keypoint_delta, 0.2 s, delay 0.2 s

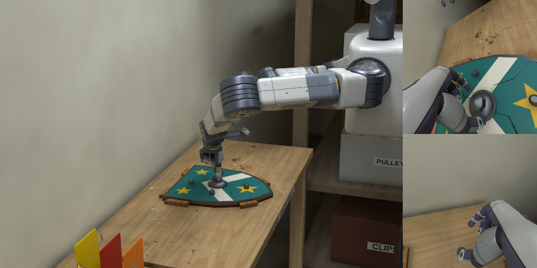R 88 642 1983, -41 87 -26, -54 0 84, 28, tips 15 17 124, 15 76 125, 7 44 74, -10 40 66, -21 39 60. L 27 729 1670, 0 100 0, 6 0 -100, 37, tips 19 -11 124, 15 -83 125, 6 -44 67, -10 -42 59, -22 -40 53. Camera 791, -1 33 94, 100 3 0

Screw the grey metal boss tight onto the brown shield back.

R500500500502500495498501503t500500500i500500500m500500500r500500500l500500500 L482448450437495503460495511t497502500i500499500m500500507r500501505l500501504
